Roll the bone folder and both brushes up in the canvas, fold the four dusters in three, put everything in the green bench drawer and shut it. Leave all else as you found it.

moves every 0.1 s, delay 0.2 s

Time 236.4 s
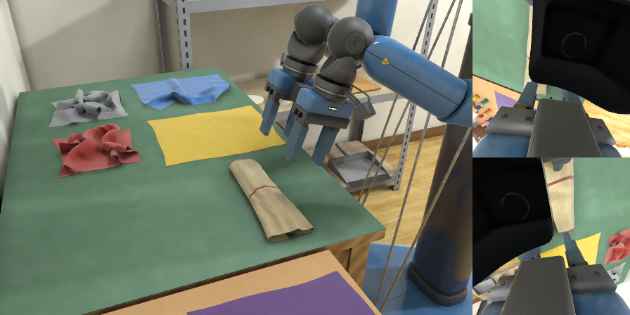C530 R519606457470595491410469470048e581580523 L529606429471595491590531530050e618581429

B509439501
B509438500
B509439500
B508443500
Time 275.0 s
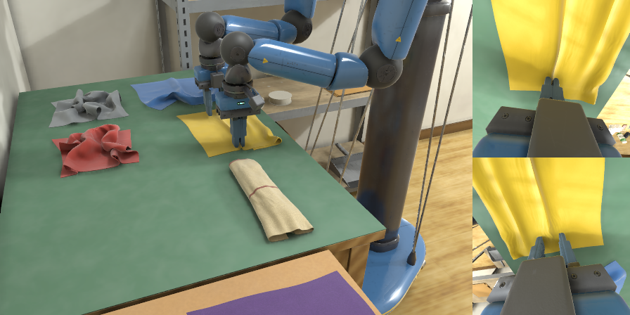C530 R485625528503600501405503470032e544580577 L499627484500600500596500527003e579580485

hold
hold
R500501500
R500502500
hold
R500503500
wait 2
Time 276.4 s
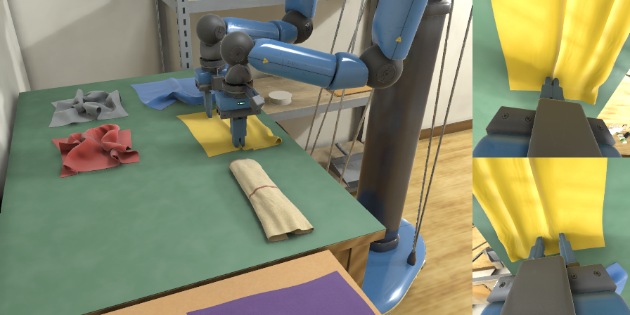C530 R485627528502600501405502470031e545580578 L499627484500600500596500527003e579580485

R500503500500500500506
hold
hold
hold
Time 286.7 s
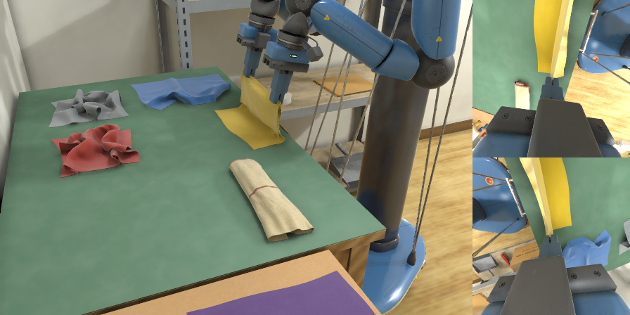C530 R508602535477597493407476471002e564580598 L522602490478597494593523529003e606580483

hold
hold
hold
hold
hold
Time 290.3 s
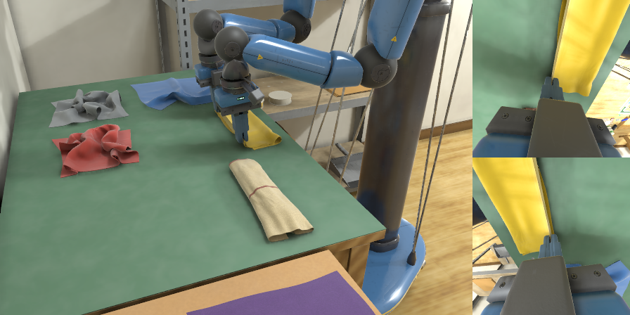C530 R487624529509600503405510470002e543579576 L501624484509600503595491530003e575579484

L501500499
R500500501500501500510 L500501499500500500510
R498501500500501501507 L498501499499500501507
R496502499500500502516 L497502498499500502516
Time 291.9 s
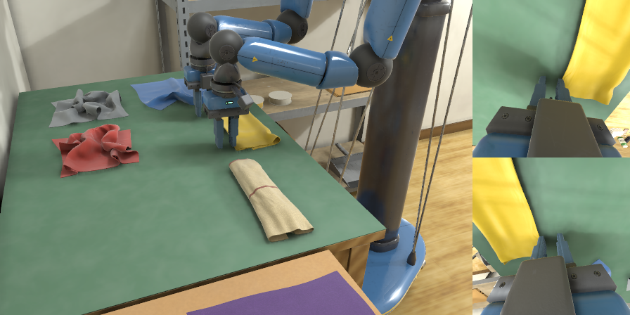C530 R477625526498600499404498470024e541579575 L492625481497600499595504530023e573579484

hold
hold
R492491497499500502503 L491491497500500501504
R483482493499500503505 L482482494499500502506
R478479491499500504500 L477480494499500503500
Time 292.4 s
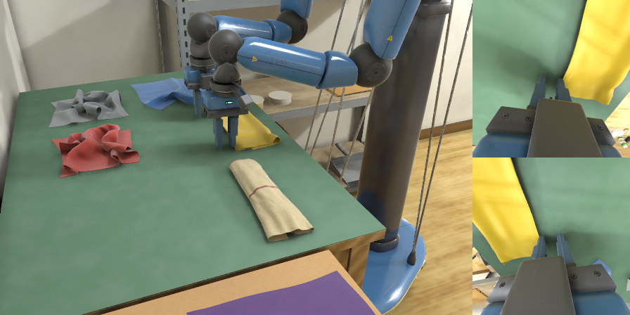C530 R477625526498600500404497470024e541579575 L492625481497600499595504530023e573579484

R478482491499499503505 L476483494499500503500
R477485491499499503500 L476485494499499502500
R477488491499499502500 L476487495499499502500
R477489490499499502500 L475489495
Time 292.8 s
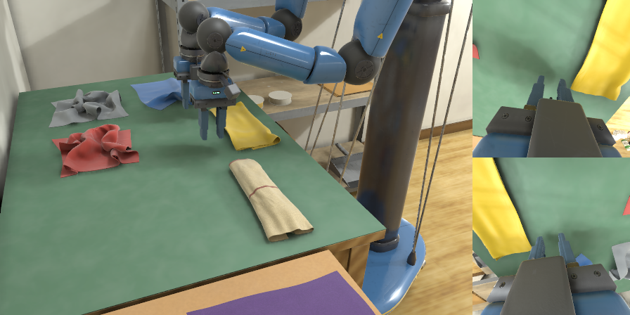C530 R469617523493600498405492470030e535577571 L482618478493600498595508530029e565576484

R476489489 L474490495500499502500
R475490488499499501500 L473490496
R475491487499498502500 L472492497499499502500
R475493487 L471493497499498502500
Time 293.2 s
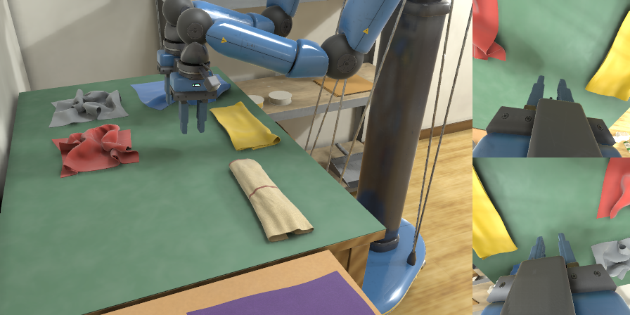C530 R460613519490599497406489469030e527574566 L473613476491600497595510531029e555573483

R474494486500499502500 L471494497
R473495485 L470495497500499501500
R475496486499499501500 L471496498499499502500
R484498491499499501500 L482498499
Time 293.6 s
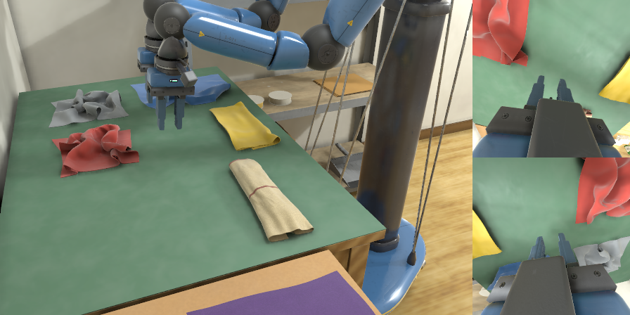C530 R447609513488599496407487467030e518569560 L459609475489599496594512533029e544567482

L494499500
hold
hold
R501499500
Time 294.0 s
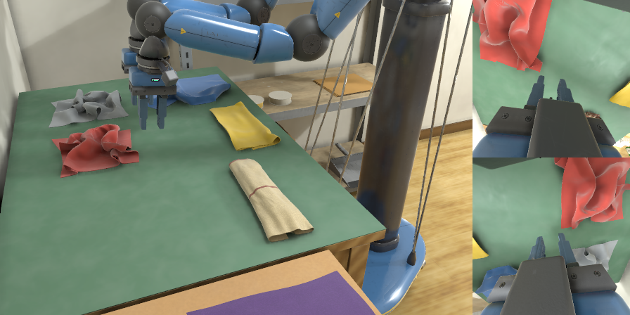C530 R439609509487599495407486466030e512564556 L450609474487599495593514534029e537562482

hold
R494504498500500502496 L494504497500500501496
R484509496499500505500 L485509492499500504500
R478513494498500506491 L480512489498500506492
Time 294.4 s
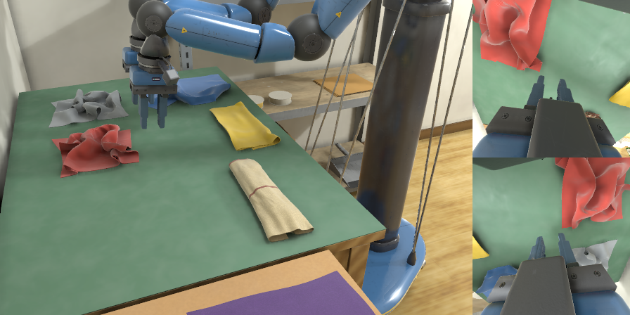C530 R440608509487599495407486466030e512564556 L451609475487599495593514534029e537562482

R478513494497500507500 L481513488497500507500
R481513495497500507495 L483513490497500508495
R485513496497500507500 L485512492498500508500
R489512497497500507497 L489512494498500507497
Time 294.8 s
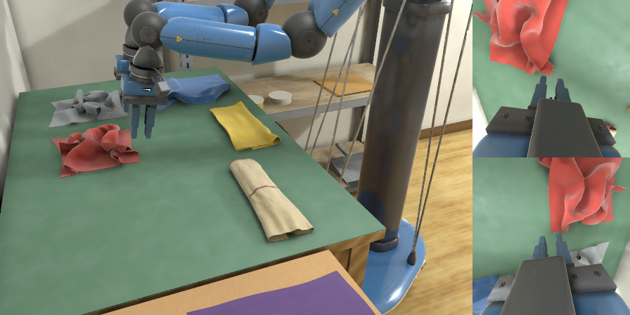C530 R431613506478597492409477466021e510563556 L443614470480598492592522533021e535560481

R493511498498500506500 L494511497498500506500
R496511499499500504500 L497512499498500504500
R499511500499500502500 L499511500
R500512500 L500511500
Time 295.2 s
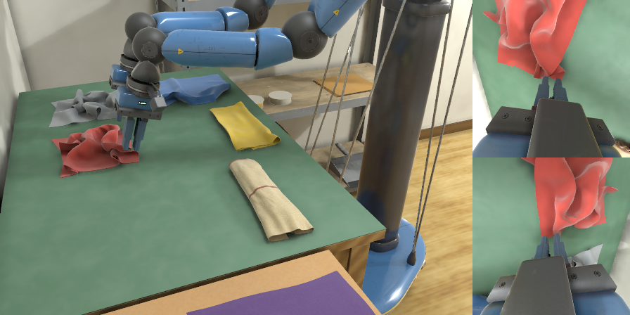C530 R426619505469595489411467467013e510563556 L438619468470595489589532533013e535561480

R500511500 L500511500
R500508500 L501508500
L501504500
hold
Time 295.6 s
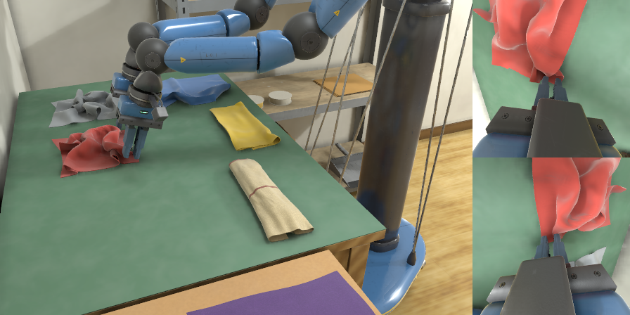C530 R426624505468594488412466468013e511564556 L437624468468594488588534532013e535561481

hold
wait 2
L500500500
R500500500 L499501500
R500501500
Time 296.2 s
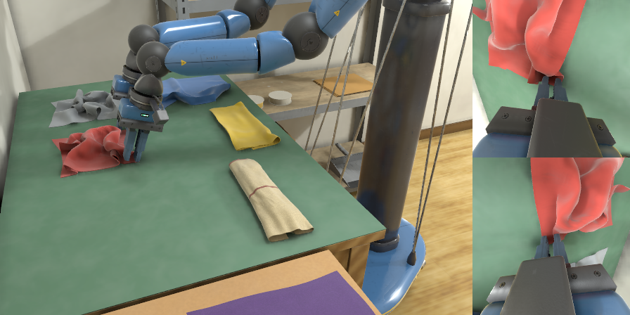C530 R426625505468594488412466468013e511564556 L438625468468594488588534532013e536561481

R502500501 L502501500
R504500503501500498500 L506501500501500499500
R506502504501500497500 L509502500501500497500
R506502505501500497500 L509503500501500497500
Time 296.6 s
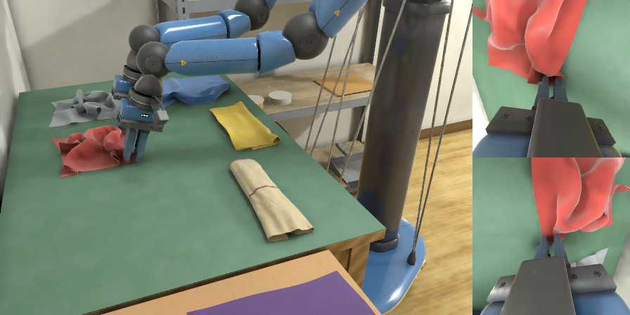C530 R426625505468594488412466468013e511564557 L438625468468594488588534532013e535561481

R507502505501500497503 L509503500501500497503
R507503505502500497503 L510504500501500497503
R507503505502500497500 L510504500501500497500
R507504505501500496500 L510505500501500496500
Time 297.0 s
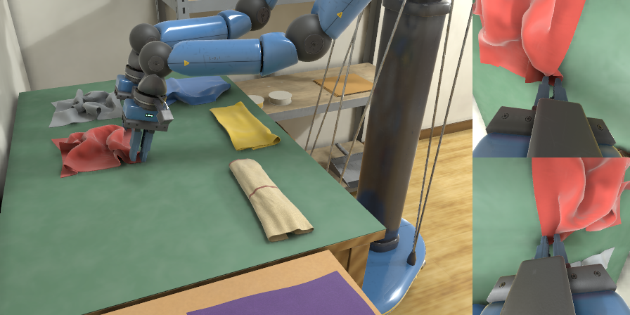C530 R429626507472595489410470467012e512564557 L441626468472595490590530533013e537562480

R507505505501500496500 L510505500501500496500
R507505505502500497500 L511505499502499496500
R508505506502500497500 L511505499502499496500
R508505506501500496500 L510505500501500496500
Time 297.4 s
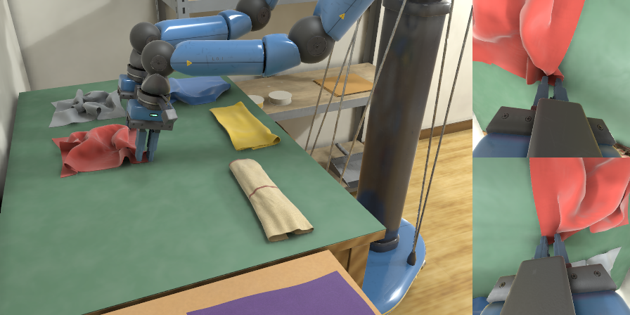C530 R432626509476597491409475467015e512565558 L445626468476597492591525533015e538563480

R506505505502500495506 L508505500501500496506
R502505502502500495500 L504505499502500495500
R499504500502500494510 L500504498502500494510
R498504500503500494500 L498504498502500493500
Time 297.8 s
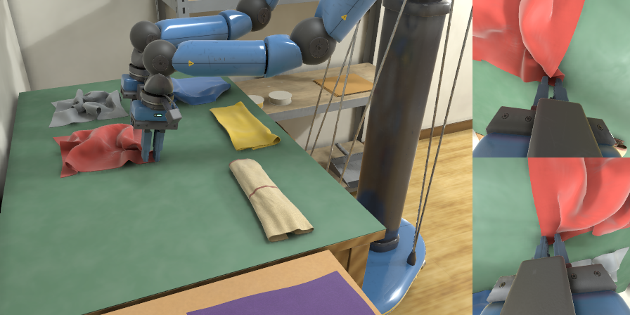C530 R434626511481598493408480466015e512565558 L449626468481598494592520534015e539563480

R498503499503500494513 L498504499502500493505
R499503499503500494500 L498503499502500494500
R499503500502500495500 L499502499502500496500
R499502500 L499502499501500498500
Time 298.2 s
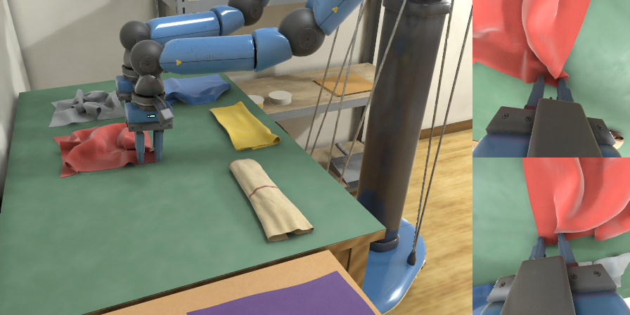C530 R433626510490599497407490466029e507561555 L448626467490599497593510535029e533558478

hold
hold
hold
R500502500500500499500 L500502499500500499500
R500503500501500497500 L500503499500500498500
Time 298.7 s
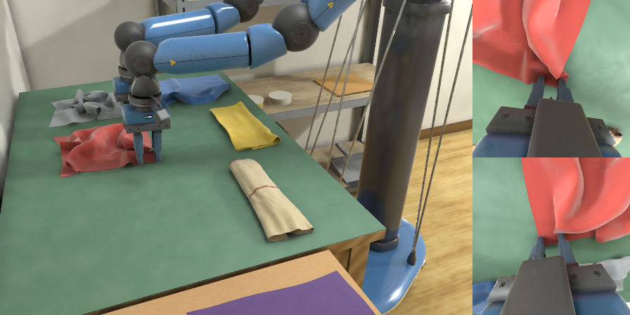C530 R433626510493600498406493466029e504558554 L448626467494600498594507535029e530555477

R499504500502500496500 L499503499501500497500
R499503500502500496500 L499503499501500496500
R500503500501501497500 L499503499501501496500
hold
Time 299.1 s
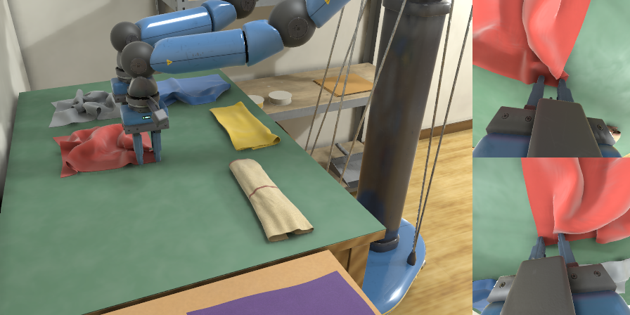C530 R433627510498600499406498465028e501555553 L448627467497600499594503535029e527553477

R500504500500500499500
R500503500 L500503500
R500503500500500500497 L500503500500499500495
R501504500 L501503500
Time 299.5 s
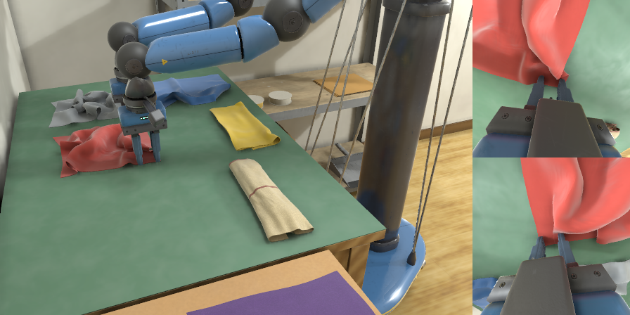C530 R433627510500600500406499466028e500554552 L448627467500600500594500534029e525550477

R502503501500500499493 L502503500500500500490
R503503501 L503503501500500500490
R503504501501500499494 L502503501500500500497
R503504501 L503503501500500500491
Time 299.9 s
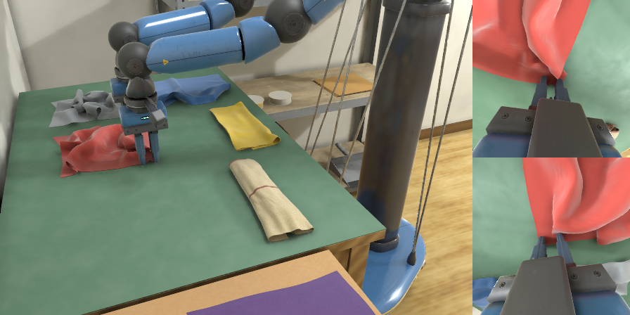C530 R433627510499600499406499466024e500554552 L448627467500600500594500534019e525551477

R503503501500500500496 L503503501500500500497
R504503502
R504503502500500499485 L503503501500500499495
R506503502 L506503502
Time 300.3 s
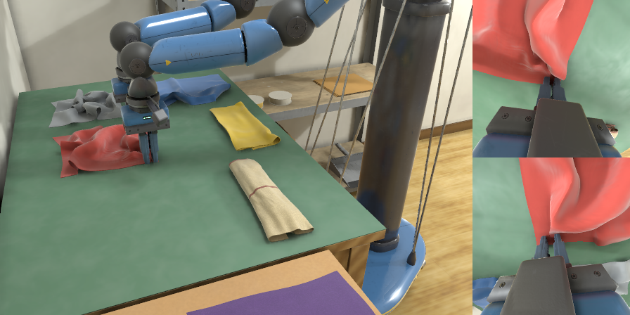C530 R434626511499600500406499466015e501555552 L449627468499600500594501534008e527553477

R506504502 L506503502500500500493
R504503501 L504504501500500500493
L501504500500500500495
hold
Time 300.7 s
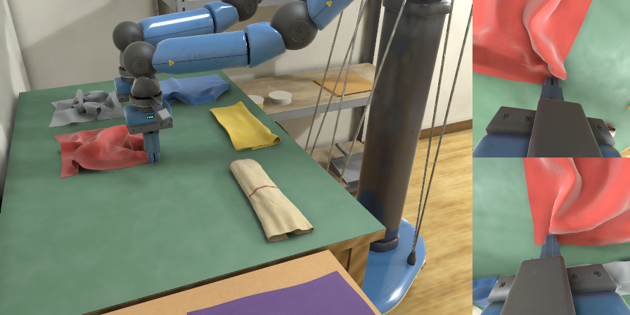C530 R436626511499600500406499466000e503557554 L450627468499600500594501534002e529555477

hold
hold
hold
hold
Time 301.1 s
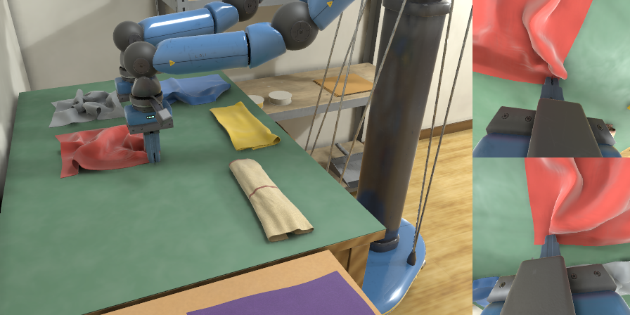C530 R436626511500600500406499466000e503557554 L450627468499600500594501534002e529555477

hold
R501498501500503500500
R502495501500505501512
R503496501500506501500
R502499500500505500524
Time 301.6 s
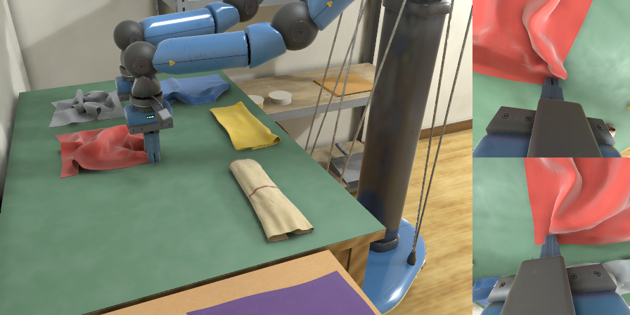C530 R436626512499600500405499468000e504558554 L450627468499600500594501534002e529555477

R501500499500505500500
R501501499500505500514
R501501500500504500500
R501500500500504500500
